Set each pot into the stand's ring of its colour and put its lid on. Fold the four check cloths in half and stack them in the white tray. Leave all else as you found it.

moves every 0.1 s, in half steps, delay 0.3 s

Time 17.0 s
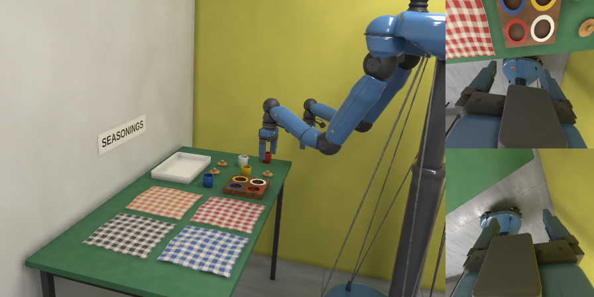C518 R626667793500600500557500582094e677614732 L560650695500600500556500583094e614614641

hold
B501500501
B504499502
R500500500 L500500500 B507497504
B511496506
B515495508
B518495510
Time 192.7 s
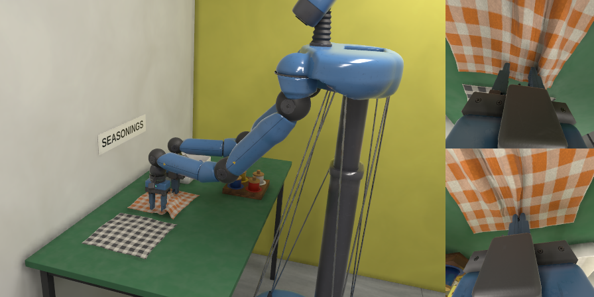C518 R455698693500600500405500532003e534631687 L441696645500600500595500469041e511633608

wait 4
L498502502
hold
hold
hold
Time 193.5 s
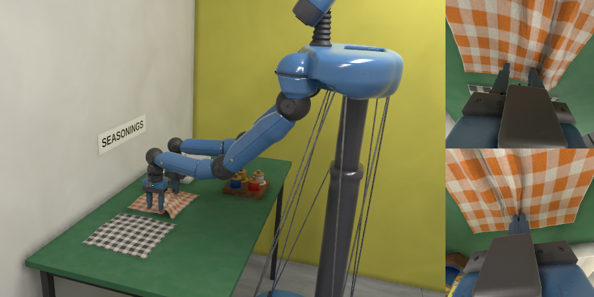C518 R455698693500600500405500532003e534631687 L439696646500600500595500469041e509632609

L506502499
L512504498502500500500
L512508498
L508508499
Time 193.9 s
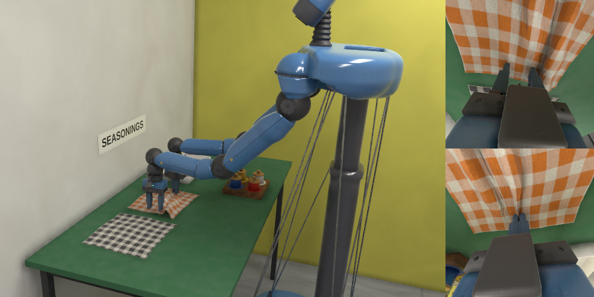C518 R455698693500600500405500532003e534631687 L439696646500600500595500469041e509631609

L504510501
L500510500
L498508500
L498508500
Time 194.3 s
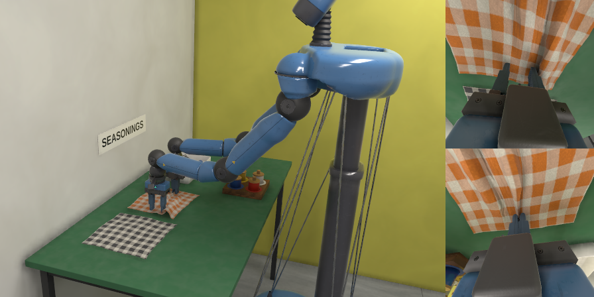C518 R455698693500600500405500532003e534631688 L441698645500600501595500469041e512634608

hold
hold
L498508500500500500492
hold
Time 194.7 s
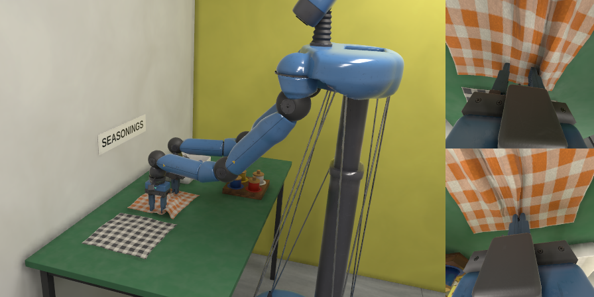C518 R455698693500600500405499532003e534631687 L441698645500600500595500469041e512634608

hold
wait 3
L498508500500500500493
hold
hold
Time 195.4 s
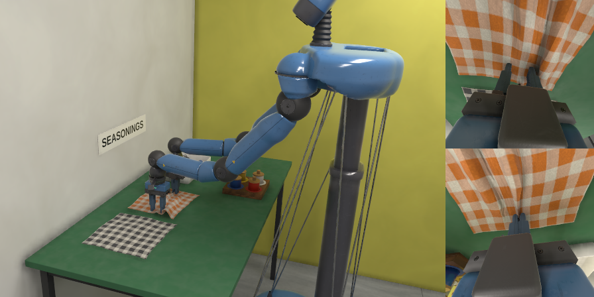C518 R455698693500600500405499532003e534631687 L441698645500600500595500469035e511634608

hold
L500508500500500500493
hold
hold
hold
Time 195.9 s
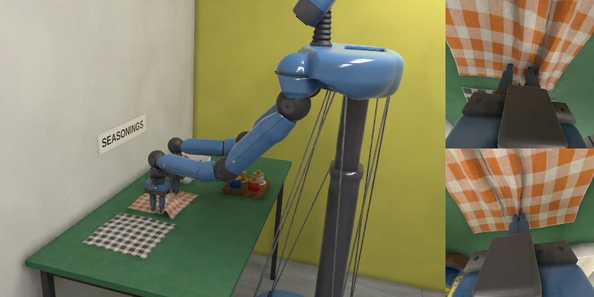C518 R455698693500600500405499532003e534631687 L441698645500600500595500469023e511634608

L500508500502500498492
hold
L498508500500500500500
hold
L500508500500500500492
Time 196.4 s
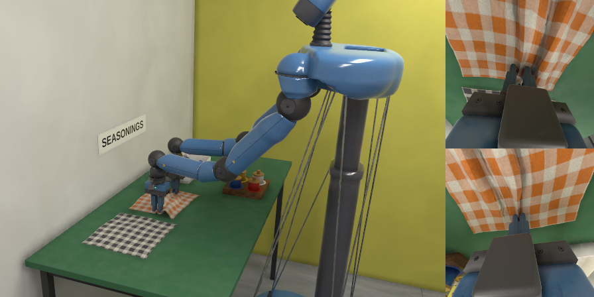C518 R455698693500600500405500532003e534631687 L441698645500600501595500469016e511634608

L500508500500500500492
hold
hold
hold
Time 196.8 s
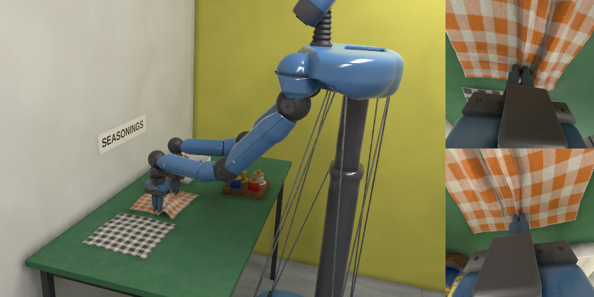C518 R455698693500600500405499532003e534631687 L441698645500600500595500469008e512634608

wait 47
R500502500 L500504500
R500496500498498500500 L500498500
R500486502 L498488500502500500495
R500474502500498502500 L500476500502498500500
R502464500502498502500 L502464500500498502500
R502458498502496502500 L500456500499498504500
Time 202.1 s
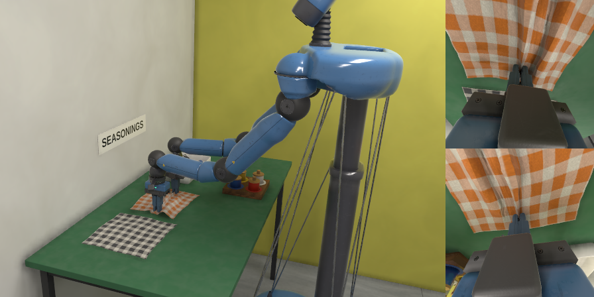C518 R455697693500600500405500531003e535631688 L441697646500600501595500469007e512634608

R498454500501496504500 L500454500501496504500
R496454501501498506500 L498456500501496504500
R496454501501498506500 L496456499503498507500
R496456501503498509500 L494454501503500509500
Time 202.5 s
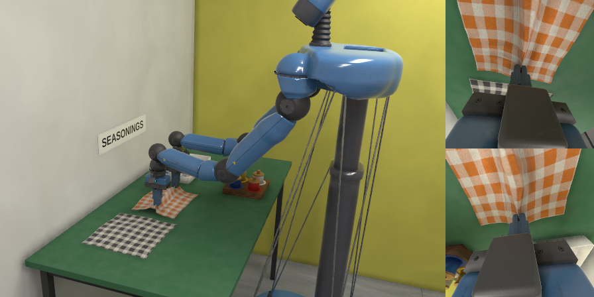C518 R455688693497600501404497529003e536633687 L441688646497600501596503471002e513635607

R496456501504500511500 L494454501502500510500
R493454503504500513500 L493454503504500513500
R489454504504500513500 L491454503504500515500
R489456504504500513500 L488456502504500515500
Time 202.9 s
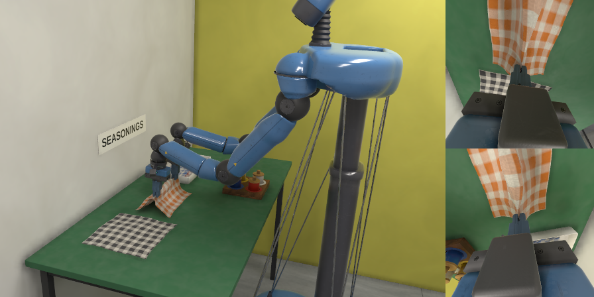C518 R454680693491600502404491528003e537634687 L440680646492600503596509472002e514636607

R485456504504500515500 L483458505504500513500
R481458507504500515500 L481458507504500513500
R476460510504502513500 L476460508504500515500
R474460510506502513500 L472462510504500515500
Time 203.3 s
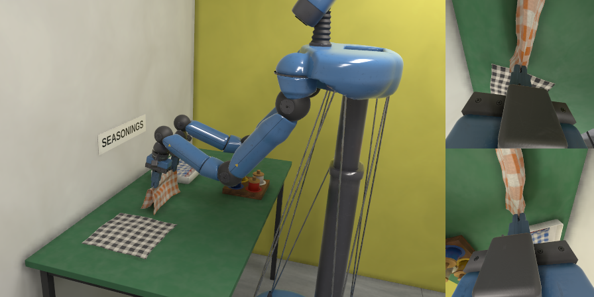C518 R452669694481598505406481527003e539635687 L438670646481598506594520472002e516637606

R470464512506502515500 L468464511504500513500
R468466511504500515500 L466466511504502513500
R468468513504502513500 L466470513504502513500
R470472513504502511500 L466472513504502513500
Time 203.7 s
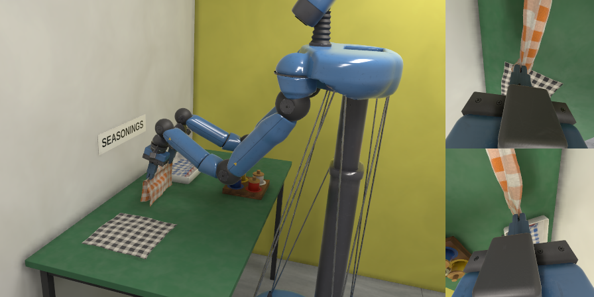C518 R445660696469595509409468527003e537634687 L431660649470595509591531473002e513635608

R474476510502500510500 L470474512504502513500
R481482507503500509500 L478480509503500509500
R489488506 L487486506501500506500
R493492503502502502500 L491492503
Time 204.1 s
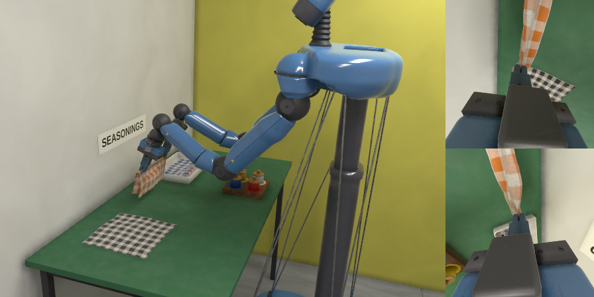C518 R439654699462592511412460527003e535632687 L424654651463592513588539472002e511633609

R496496501 L496496499
R498498500500500502500
hold
hold
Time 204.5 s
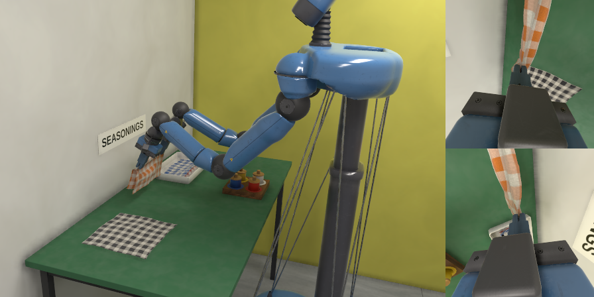C518 R436652700459590513414457527003e534630688 L421652652459590513586543473002e509631610

hold
hold
hold
L502498500
